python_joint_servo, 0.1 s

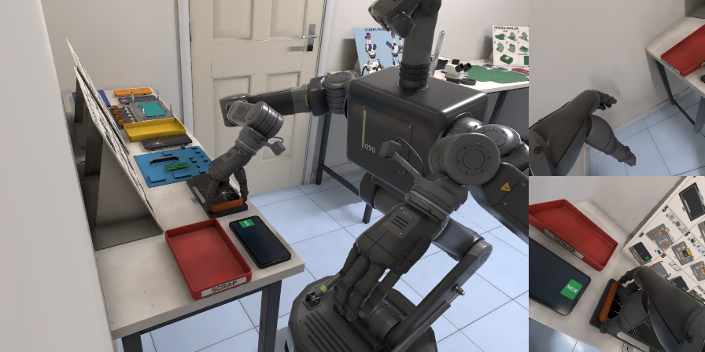R joints 76 45 -66 129 -136 98 -105, 470 -147 828, 0 0 -100, 100 -5 0, 56, tips 15 -2 125, 15 95 126, 7 44 64, -10 41 57, -22 41 52. L joints 69 68 -32 128 68 -96 47, 454 302 938, 0 0 -100, -100 0 0, 96, tips 15 12 123, 21 -106 124, 4 -106 125, -13 -107 122, -28 -104 102. Torso joints 170. Base. Camera 815 553 1341, -47 -73 -49, -85 52 6
right.servo_j([1.335, 0.783, -1.155, 2.253, -2.381, 1.702, -1.841])
right.gripper.move(0.056)
right.move_thumb(0.015, -0.002, 0.125)
right.move_index(0.015, 0.095, 0.126)
right.move_middle(0.007, 0.044, 0.064)
right.move_ring(-0.010, 0.041, 0.057)
right.move_little(-0.022, 0.041, 0.052)
left.servo_j([1.201, 1.184, -0.556, 2.227, 1.193, -1.670, 0.813])
left.gripper.move(0.096)
left.move_thumb(0.015, 0.012, 0.123)
left.move_index(0.021, -0.106, 0.124)
left.move_middle(0.004, -0.106, 0.125)
left.move_ring(-0.013, -0.107, 0.122)
left.move_little(-0.028, -0.104, 0.102)
torso.move(0.170)
base.move(0.000, 0.000, 0.000)

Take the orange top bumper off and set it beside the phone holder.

right.servo_j([1.343, 0.783, -1.148, 2.256, -2.371, 1.710, -1.840])
right.gripper.move(0.041)
right.move_thumb(0.015, 0.021, 0.126)
right.move_index(0.016, 0.071, 0.127)
right.move_middle(0.007, 0.045, 0.063)
right.move_ring(-0.011, 0.042, 0.057)
right.move_little(-0.021, 0.041, 0.051)
left.servo_j([1.199, 1.186, -0.555, 2.229, 1.194, -1.669, 0.814])
